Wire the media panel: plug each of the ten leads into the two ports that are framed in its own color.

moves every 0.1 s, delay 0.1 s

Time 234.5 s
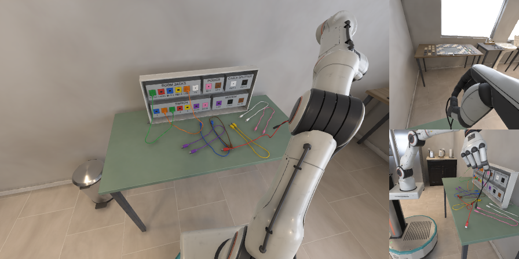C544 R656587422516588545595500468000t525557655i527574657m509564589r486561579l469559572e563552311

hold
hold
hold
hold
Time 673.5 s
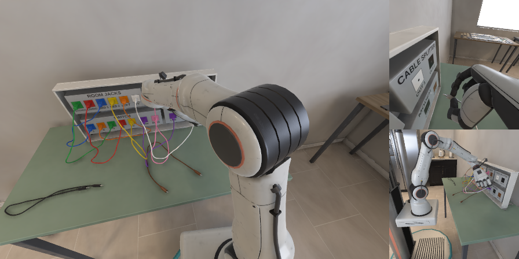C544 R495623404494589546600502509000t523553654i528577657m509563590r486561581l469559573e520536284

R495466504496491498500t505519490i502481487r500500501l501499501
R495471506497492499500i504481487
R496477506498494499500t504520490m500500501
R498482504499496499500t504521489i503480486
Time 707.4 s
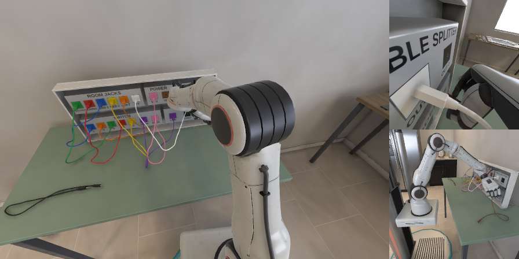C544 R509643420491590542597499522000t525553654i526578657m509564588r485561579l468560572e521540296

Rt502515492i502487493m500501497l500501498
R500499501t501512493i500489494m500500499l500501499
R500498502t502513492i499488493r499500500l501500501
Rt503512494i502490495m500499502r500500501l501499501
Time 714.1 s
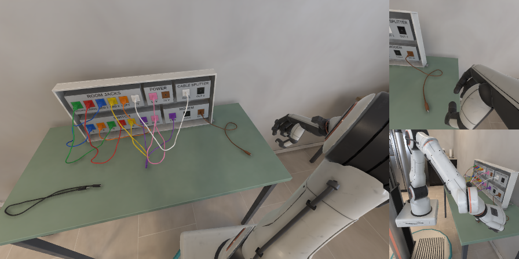C544 R593638375451587502503500600013t524542654i525591656m509561606r486557594l469555584e558537281

hold
hold
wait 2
R498500500
hold
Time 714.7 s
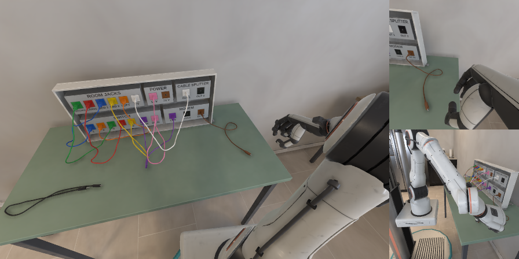C544 R592639375451587502503500600013t524542654i525591656m509562606r486557594l469555584e558537281

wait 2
B500499500
B502489500
B506474500
B509460500
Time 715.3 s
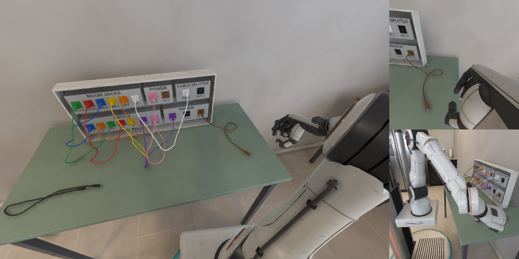C544 R593638376452588502503500600013t524542654i525591656m509561606r486557594l469555584e560537282

B510451500
B511447500
B511449500
B509458500
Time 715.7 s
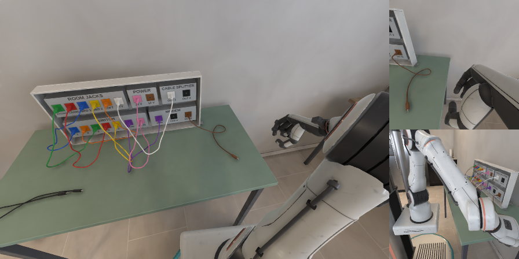C544 R592639376452587502503500600013t524542654i525591656m509561606r486557594l469555584e560537282

B506471500
B503486500
hold
hold
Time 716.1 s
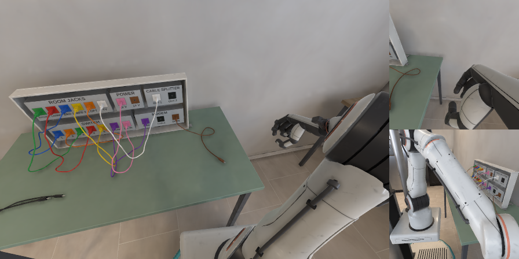C544 R592639375451587501503500600013t524542654i525591656m509562606r486557594l469555584e557537281

hold
hold
hold
hold
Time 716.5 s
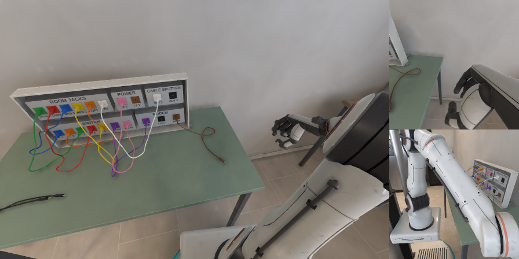C544 R592639376451587502503500600013t524542654i525591656m509561606r486557594l469555584e558537281

R494500498500495500500
R489500497500490500500
R484500497500486500500
R481500497500484500500
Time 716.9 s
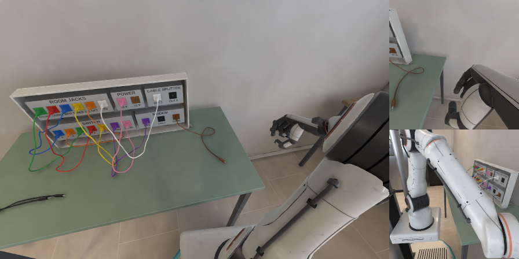C544 R589639374452587497493500600013t524542654i525591656m509561606r486557594l469555584e559538283

R478500496500482500500
R478500496500481501500
R478500496500480501500
R478500495500481500500
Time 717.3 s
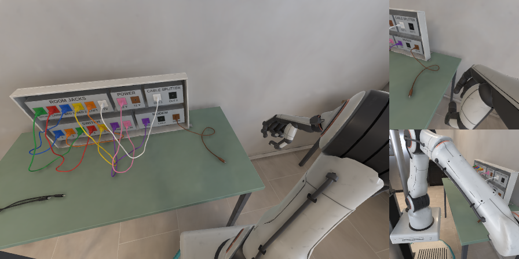C544 R580639372455588484467500594013t524542654i525591656m509561606r486557594l469555584e560539287

R477500495500481500500
R477500495499481501500
R477501496499481501500
R477501495500481501500
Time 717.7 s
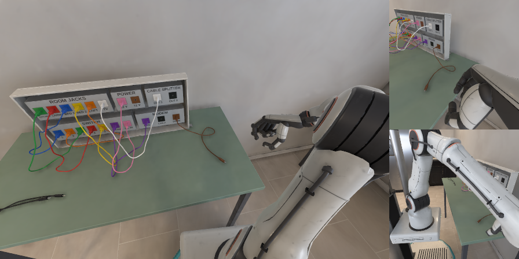C544 R571640369461588472441500581013t524542654i525591656m509561606r486557594l469555584e560541292

R477500495500481501500
R477500495499480501500
R477501496499481500500
R477502497500481500500
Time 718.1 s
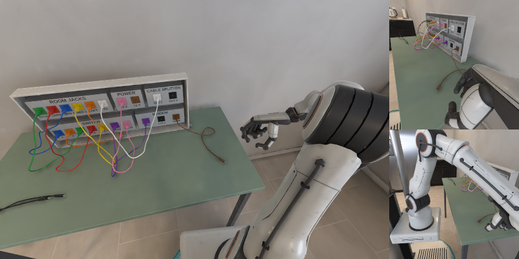C544 R561640367471588462420500560013t524542654i525591656m509561606r486557594l469555584e558542297

R478503499500481501500
R478504500499481501500
R479506502499481501500
R480506503500481500500
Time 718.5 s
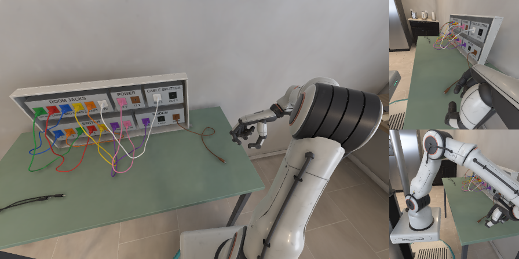C544 R552642366484588455406500535013t524542654i525591656m509561606r486557594l469555584e555545304

R480507504500481500500
R480507504500482500500
R480508504499481501500
R480507504500481501500
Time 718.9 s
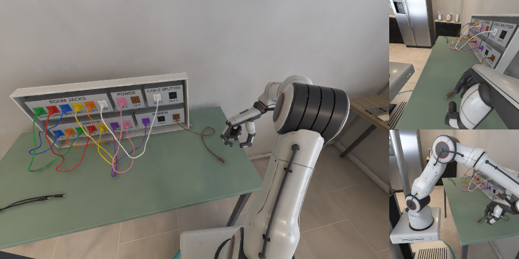C544 R544645368497588452400500506013t524542654i525591656m509561606r486557594l469555584e551550312

R480508505500482500500
R480507504500482500500
R481507503500482500500
R483506503500484500500
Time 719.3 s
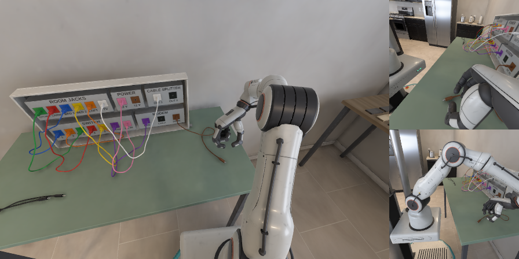C544 R537648370509588453402500481013t524542654i525591656m509562606r486557594l469555584e546553318

R486505502500487500500
R488504502500489500500
R491503501500491500500
R493503501499493500500
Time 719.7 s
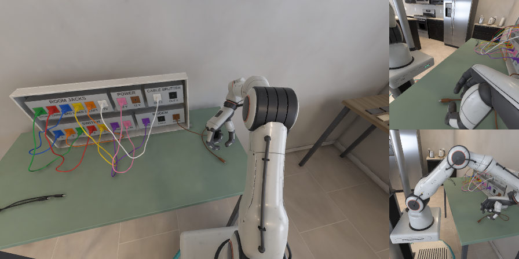C544 R531651372520588456409501459013t524542654i525591656m509561606r486557594l469555584e540557323

R496501500500496501500
hold
R500499499500500500500
hold
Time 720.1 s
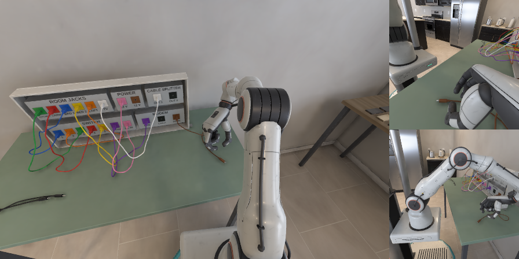C544 R530652372522588457411500454013t524542654i525591656m509562606r486557594l469555584e539557324

hold
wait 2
R501499499
R502499499
hold
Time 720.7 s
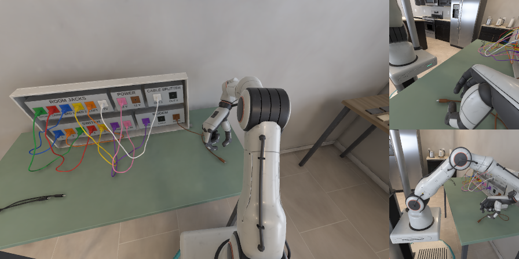C544 R530652372522587457411500454013t524542654i525591656m509561606r486557594l469555584e539558324

hold
hold
R501505491500499500500
R502510483
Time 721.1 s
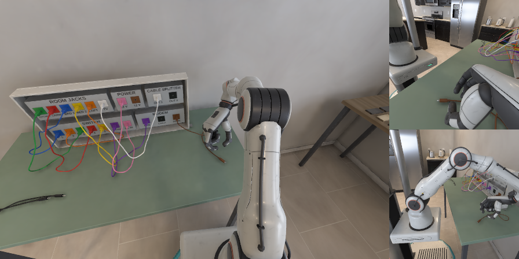C544 R530653370523587457411500454013t524542654i525591656m509561606r486557594l469555584e539557323

R502514480499499500500
R503516483
R502518489
R501518495
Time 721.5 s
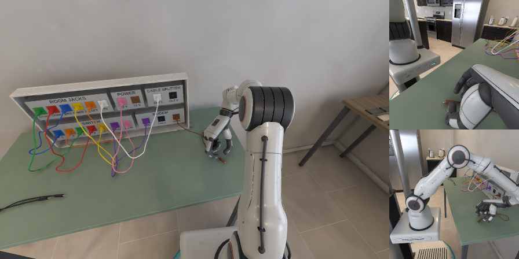C544 R531660364523587456412500453013t524542654i525591656m509561606r486557594l469555584e539556322

R500516498500500500500
R500513499
R500507499
R500502499
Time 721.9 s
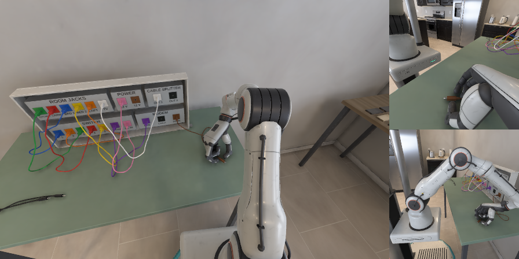C544 R531666364524587456412500453013t525542654i525591656m509561606r486557594l469555584e539558324

Rt500501500i500499500
Rt500506498i501495498m500500497r500501498l501500498
Rt501512496i502489496m500499495r500500496l501501496
Rt501520492i503482491r500500496
Rt502523490i504479489m500500495r500500496l501501496
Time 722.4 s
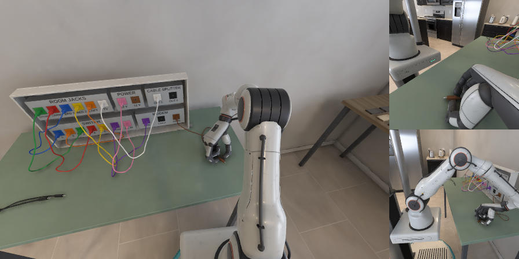C544 R531666363523587456412500453000t526551651i526583653m509561602r486557591l470556581e539558324

Rt502517493i503484493m500500495r500500496l501501497
Rt502514494i501486494r500500496l501501497
Rt502510496i497490496m500500496r500501496l500501497
Rt502505498i498493497m500500496r499501496l500501497
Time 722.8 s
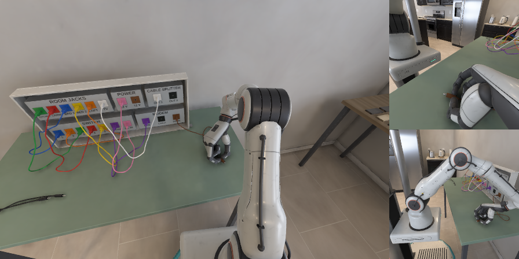C544 R531666363523587456412500453000t525554652i528581654m509561596r486557586l470557577e539558324

R500497499t502506497i500492496m500500496r499501496l500501497
R501494499t502509495i501490494m500500496r499501496l500501497
R501490499m500501497l500501497
R500486499t501509496i501490496m500501497r500502498
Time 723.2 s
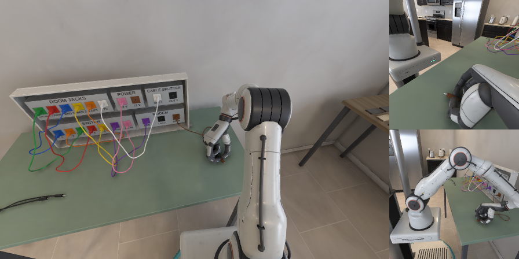C544 R531665363523587456412500453000t525554652i527581654m509561592r486558582l469559574e539557323

R500482500m500502498l500501499
R500479500t502509497m500502499r500502499
R500476499r499502499
R500476499t502511496i502489495
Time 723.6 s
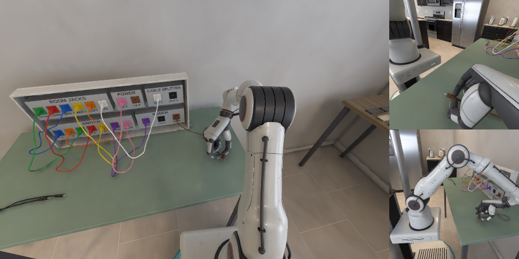C544 R531656364523587456412500453000t525554653i526581655m509563589r486560580l469560572e539554319

R500481499t502512495i502488494
R500486499t503515493i503486492
R500492499i503486492
R500496499t502511495i502489494m500501499
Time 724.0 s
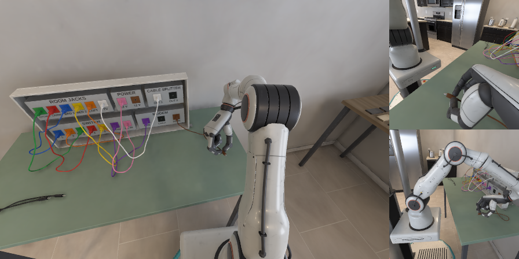C544 R531649363523587457412500453000t525554653i526581656m509564589r485561579l469560572e539552317

hold
hold
R500497500500504499500m500500501
R499493501500509499500
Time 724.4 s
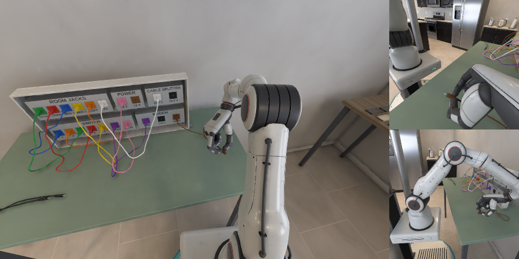C544 R531648363523587456412500453000t525554653i526581656m509565588r485561579l469560572e539552317

R498490502501513500500
R498488502502515500500t502512494i502488493
R498487502502517500500
R497488502501517500500t503515493i503485492
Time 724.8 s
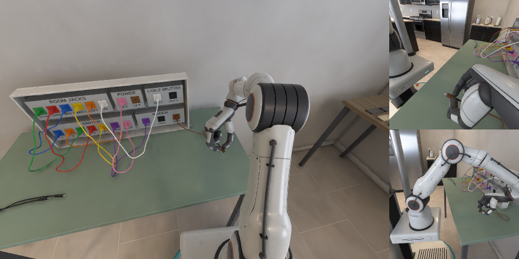C544 R529644365515587453404501472000t525554653i526581656m509564589r485561579l469560572e541549313

R498488502501516499500t503517491i503483490
R498488502502516499500t504520489i504481488
R498487501502517499500t504522487i505478486
R497487501502517499500t504525486i505476485
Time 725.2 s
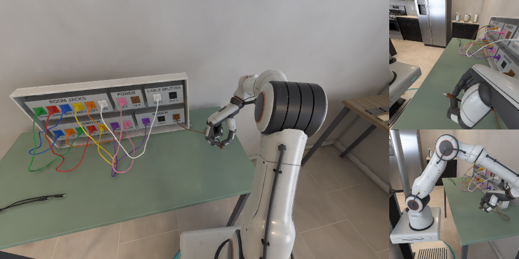C544 R528639366504588452400503497000t525554653i526580656m509564589r485561579l469560572e543545306

R497488501502517499500
R497488501501516500500
R497487502501516500500i505476484
R497487502501517499500
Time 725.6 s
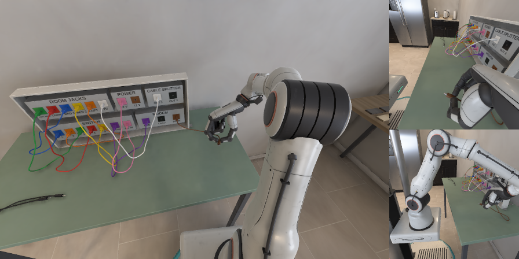C544 R526634367493588453403504523000t525555654i526580656m509565589r485561579l469560572e544540299

R495488501501517498500
R494488502502516498500
R493488503502516499500
R492488503501517499500
